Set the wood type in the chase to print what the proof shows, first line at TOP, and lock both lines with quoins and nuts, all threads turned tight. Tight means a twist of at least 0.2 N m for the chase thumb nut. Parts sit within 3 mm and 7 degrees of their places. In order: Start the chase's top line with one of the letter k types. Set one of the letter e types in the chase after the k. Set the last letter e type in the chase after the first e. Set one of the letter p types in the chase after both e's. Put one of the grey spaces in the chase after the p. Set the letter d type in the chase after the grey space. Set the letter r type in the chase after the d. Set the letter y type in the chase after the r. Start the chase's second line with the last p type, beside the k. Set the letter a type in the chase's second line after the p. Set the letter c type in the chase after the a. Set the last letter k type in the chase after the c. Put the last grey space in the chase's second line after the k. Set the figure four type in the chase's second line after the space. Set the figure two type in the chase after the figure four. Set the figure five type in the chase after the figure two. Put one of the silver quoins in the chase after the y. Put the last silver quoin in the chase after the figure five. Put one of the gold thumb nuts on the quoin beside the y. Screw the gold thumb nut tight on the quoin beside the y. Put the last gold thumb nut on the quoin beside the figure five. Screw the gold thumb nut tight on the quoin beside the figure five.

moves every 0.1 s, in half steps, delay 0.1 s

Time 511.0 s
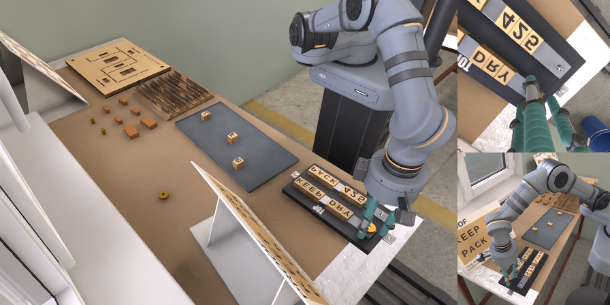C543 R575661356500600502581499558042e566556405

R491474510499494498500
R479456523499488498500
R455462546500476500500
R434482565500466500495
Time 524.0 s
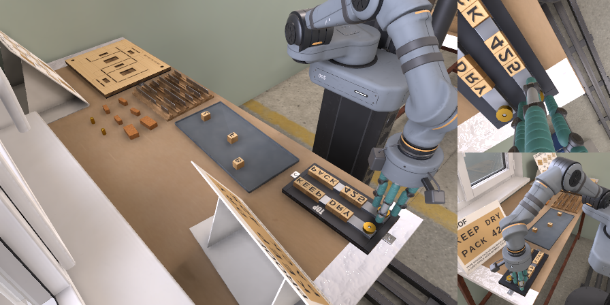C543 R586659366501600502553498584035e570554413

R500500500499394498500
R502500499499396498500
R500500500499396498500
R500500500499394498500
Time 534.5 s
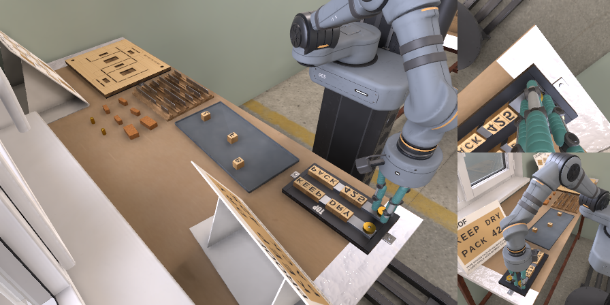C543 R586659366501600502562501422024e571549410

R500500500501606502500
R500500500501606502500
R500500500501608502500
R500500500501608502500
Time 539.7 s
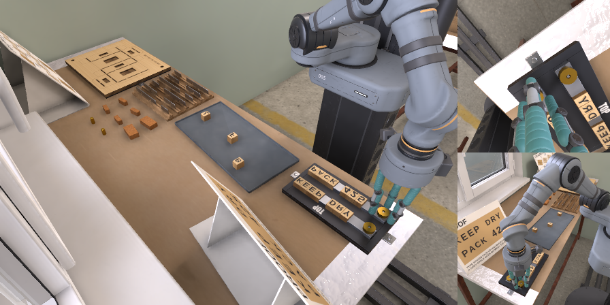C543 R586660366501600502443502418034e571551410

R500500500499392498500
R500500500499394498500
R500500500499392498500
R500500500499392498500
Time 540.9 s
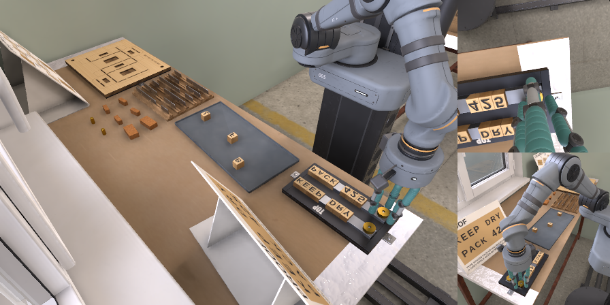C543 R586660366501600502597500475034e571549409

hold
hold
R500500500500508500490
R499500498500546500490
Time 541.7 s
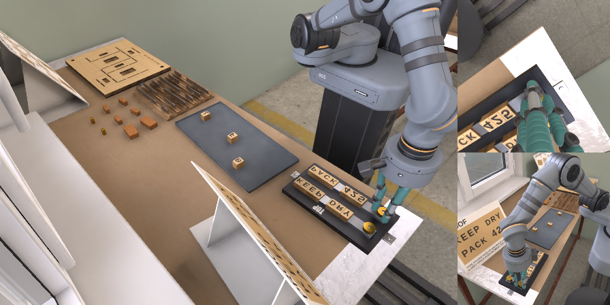C543 R586660366501600502570501428024e571549409

R500500500501606502500e497510503
R500500500501608504500
R500500500501608504500
R500500500501606502500
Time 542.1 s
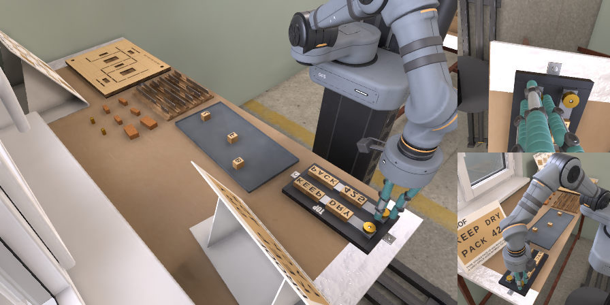C543 R586660366501600502495502400024e571550410

R500500500501608502500
R500500500501608504500
R500500500503608503500
R500500500503606501500
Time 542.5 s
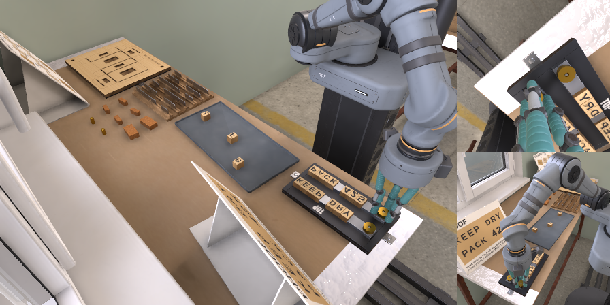C543 R586660366501600502417502444024e571551410

R502500499501608502500
R502500499501608504500e499512504
R502500499501608504500
R502500499501608502500
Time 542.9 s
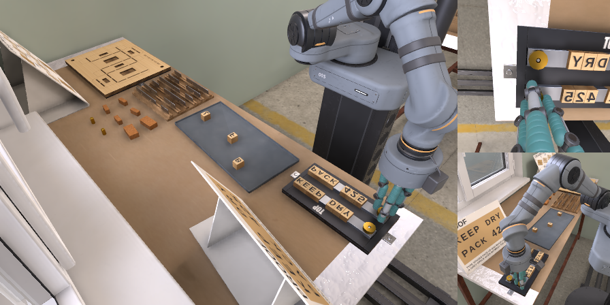C543 R586660366501600502401500513024e571552411

R502500499501608502500
R502500499501606502500
R502500499501606504500
R502500499501606504500
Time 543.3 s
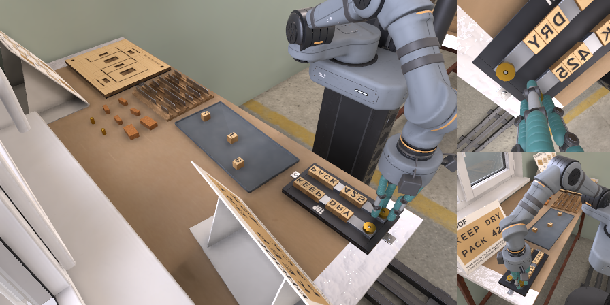C543 R586660366502600502442499582024e570553412

R502500499501608504500
R501500497501608502500
R501500497501606502500
R501500497501606504500
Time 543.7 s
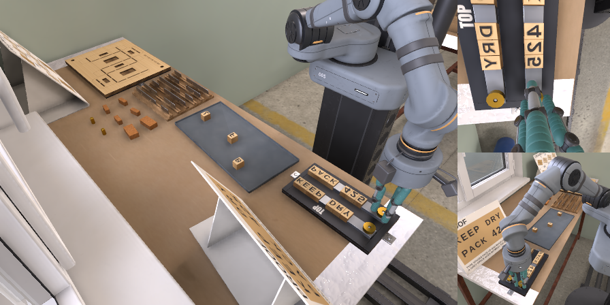C543 R586660366502600503521497598024e570554412

R501500497501608504500
R501500497501608504500
R501500497501600504500
R501500497501560502500e502512506
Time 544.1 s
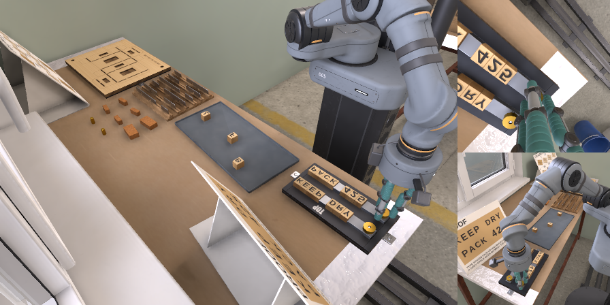C543 R586660366502600502590498543024e570555413

R501500497500520500500
hold
R501500497500500500500
hold
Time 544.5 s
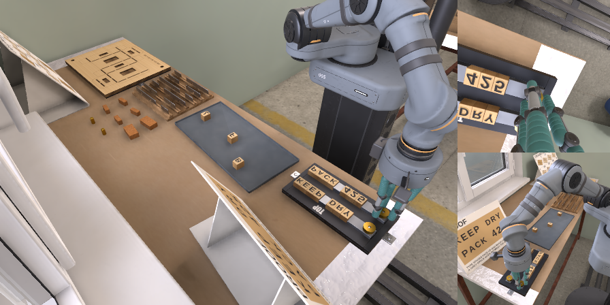C543 R586660366501600503597498526024e570556413

R501500497500498500510
hold
hold
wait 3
R498500501500500500500
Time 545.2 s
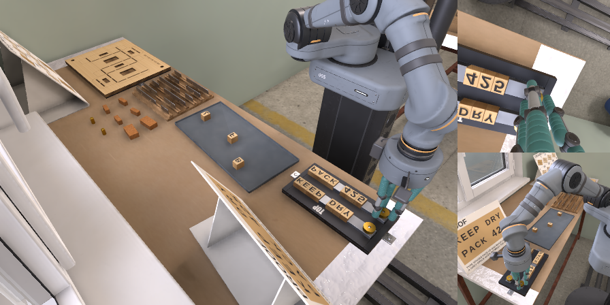C543 R586660366501600502597498526028e570556413

R498500501
R500500500500492500500
R500500500500454500500
R500500500499414498500
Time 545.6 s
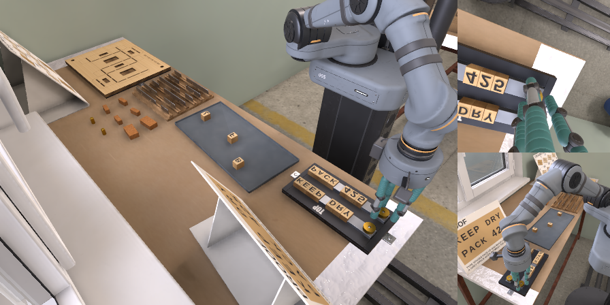C543 R586660366501600502596498528034e570556413

R500500500499396498500
R498500501499392498500
R501500502499392496500
R500500500499394496500
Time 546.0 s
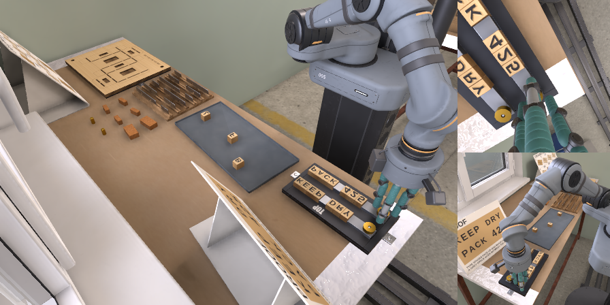C543 R586660366501600503552497585035e570554412

R500500500499392498500
R500500500499394498500
R500500500499394498500
R500500500499392496500e498500501
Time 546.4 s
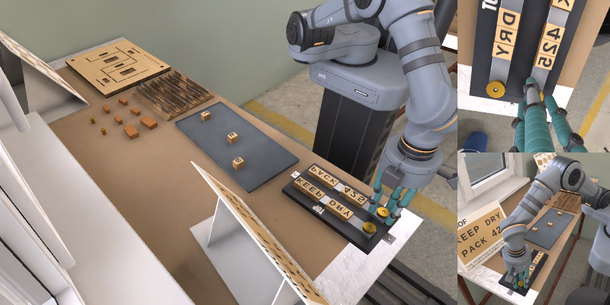C543 R586660366501600502474498596035e570553411

R500500500499392498500
R500500500499394498500
R500500500501394497500
R500500500501392497500
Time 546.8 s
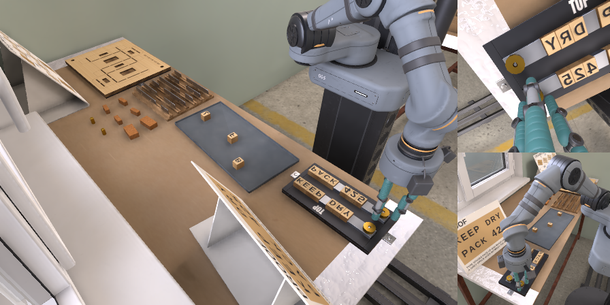C543 R586660366501600502411500546035e571552411

R498500501499392498500
R500500500499394496500
R500500500499394496500
R500500500499392498500
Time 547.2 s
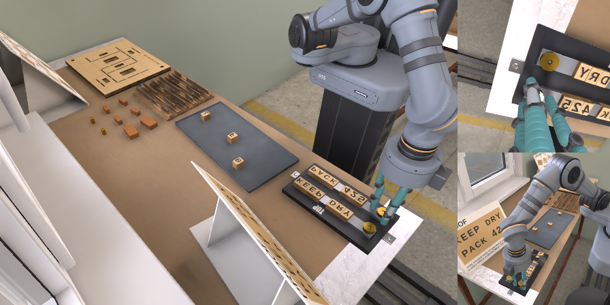C543 R586660366501600502406502467035e571551410

R500500500499392498500e501502497
R500500500499392498500
R500500500499394498500
R500502500499394498500
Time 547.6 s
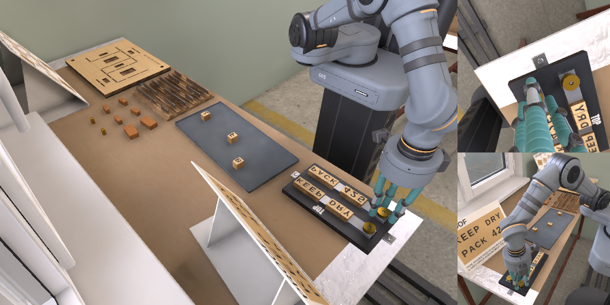C543 R586660366501600502461502408035e571550410

R500500500499392498500
R499500503499392498500
R500500500499394498500
R502500499499392498500e502502499
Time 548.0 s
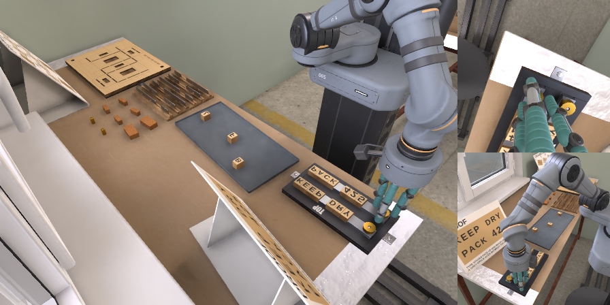C543 R586660366501600502550501413035e572549409

R500500500499392498500
R498500501499400498500
R500500500499440498500
R500500500500480500500
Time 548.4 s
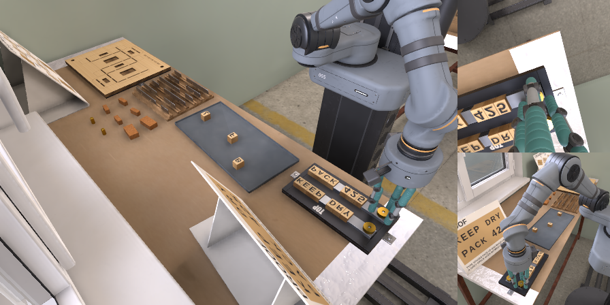C543 R586660366501600502594500466035e572549409

R500500500500498500500
R500500500500500500489
R500500500
hold
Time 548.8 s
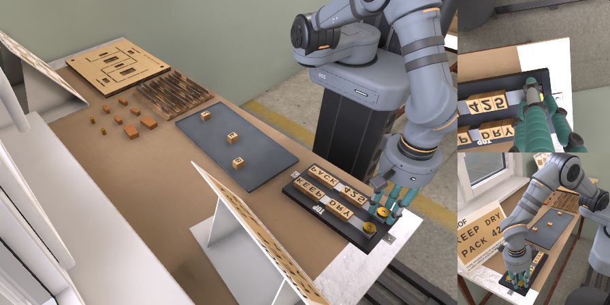C543 R586660366501600502597500475030e572549409

hold
R502500499500508500490
R502500499500544500490
R502500499501582502490
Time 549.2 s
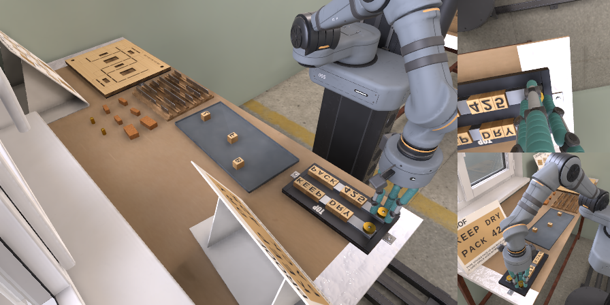C543 R586660366501600502596500472025e572549409

R502500499501598502500
R502500499501600502500
R502500499501602502500e499506503
R502500499503600501500
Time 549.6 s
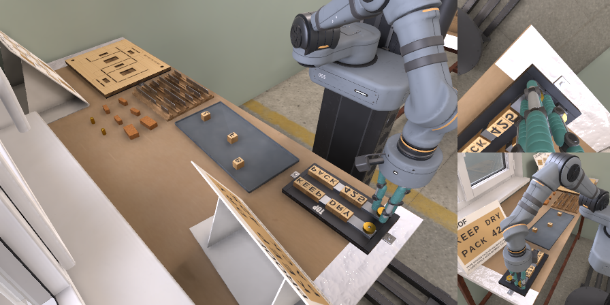C543 R586660366501600502557501418024e571549409

R502500499503600501500
R500500500501600502500
R500500500501600502500
R500500500501602504500e499506504
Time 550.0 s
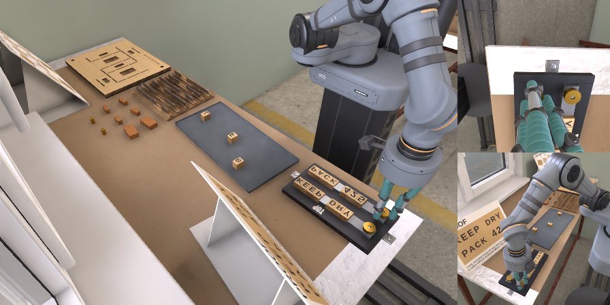C543 R586660366501600502484502401024e571550410

R500500500503602503500
R500500500501602502500
R500500500501600502500
R500500500501600502500
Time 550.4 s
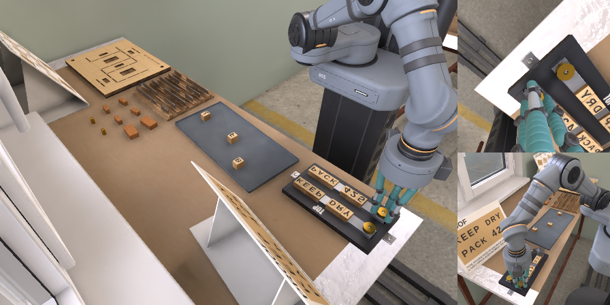C543 R586660366501600502414502450024e571551411

R500500500501600504500
R500500500503600503500
R500500500503600501500e495508504
R500500500501602502500
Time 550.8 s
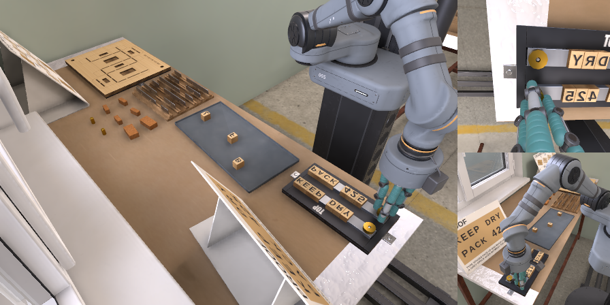C543 R586660366501600502401501514024e571551411

R501500502501600504500
R501500502501600504500
R501500502501602504500
R501498502501602502500
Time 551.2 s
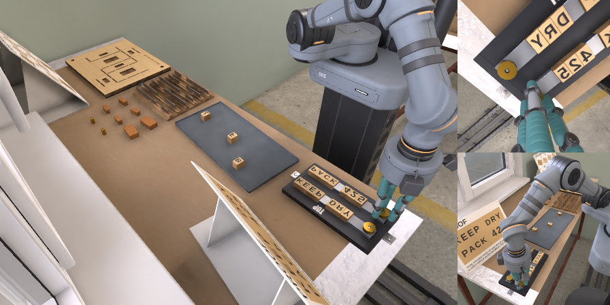C543 R586660366501600502447499585024e570553412

R501498502501600502500
R501498502503600503500
R501498502503600503500
R501498502501600504500e499508504
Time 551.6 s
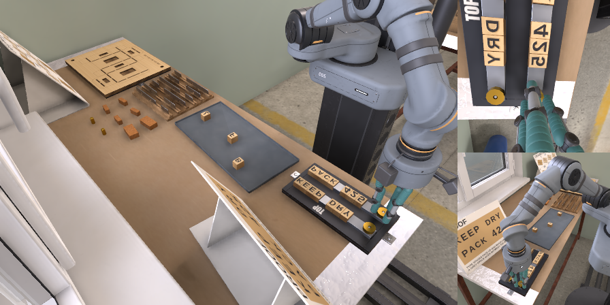C543 R586660366501600502512498599024e570553412

R501498502501600504500
R503498501501594502500
R503500501501562502500
hold
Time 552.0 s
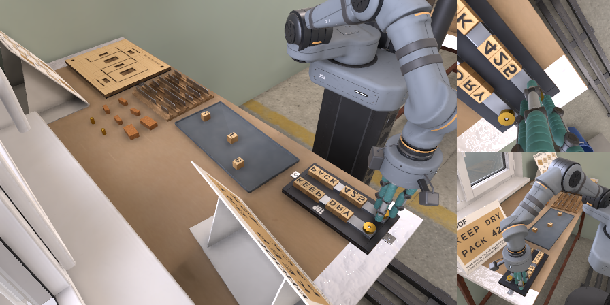C543 R586660366501600502575498566024e570555413

R503500501502506499500
hold
R503500501502502499517
hold
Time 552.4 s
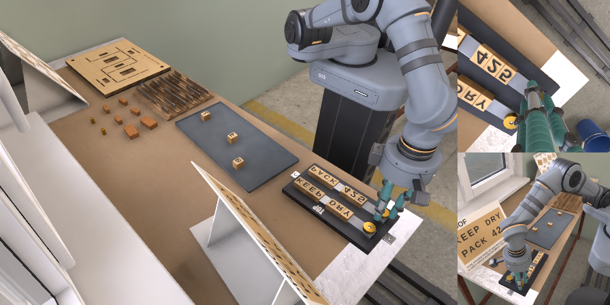C543 R586660366501600502581498558024e570555413

hold
hold
hold
hold
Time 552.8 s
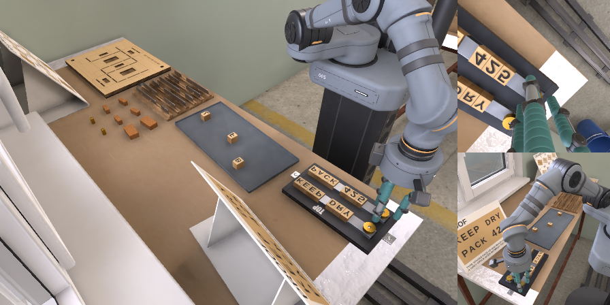C543 R586660366501600503582498557041e570555413

R500496500500500500504
R500476500
R501452502500500500518
R510434511
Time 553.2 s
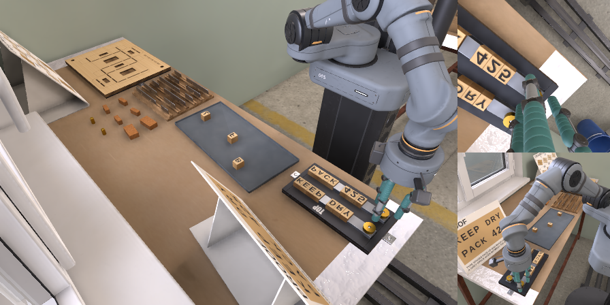C543 R586658366501600503582498557046e570554413

R523426521
R529422526
R529422526
R527422526
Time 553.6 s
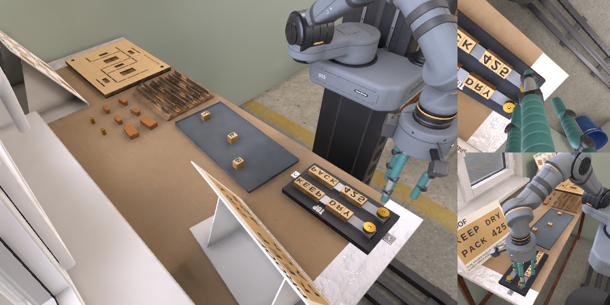C543 R590642370501600502582498557060e570545420

R526428525
R516458515
hold
R499500498
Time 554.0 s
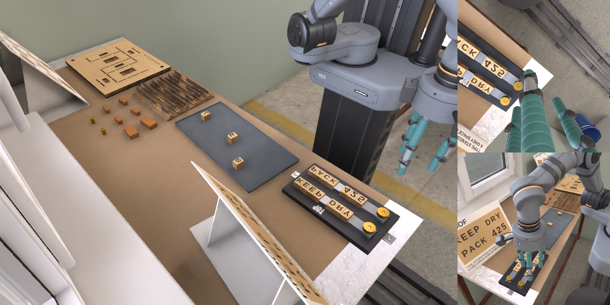C543 R595627375501600502582498558060e571538426

hold
hold
hold
hold
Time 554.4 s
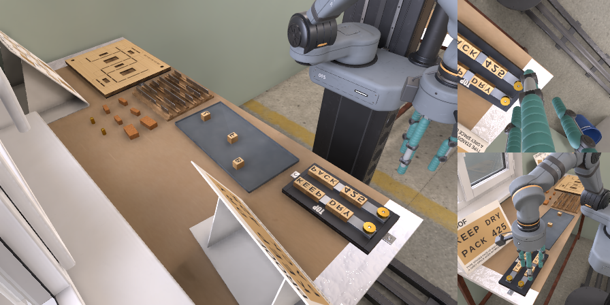C543 R595627375501600503582498558060e571538425

hold
hold
hold
hold
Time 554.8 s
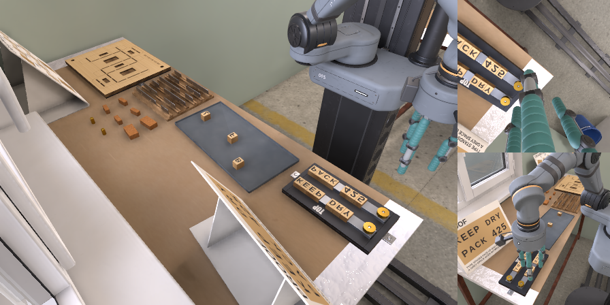C543 R595627375501600503582498558060e571538425

hold
hold
hold
hold
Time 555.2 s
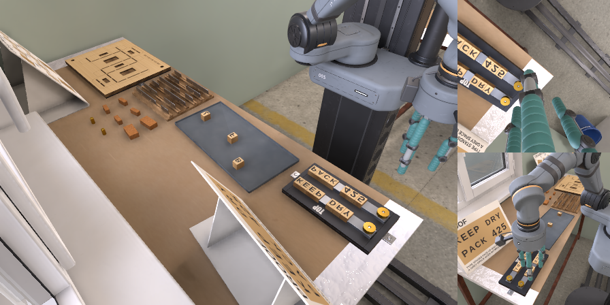C543 R595627375501600503582498558060e571538425

done
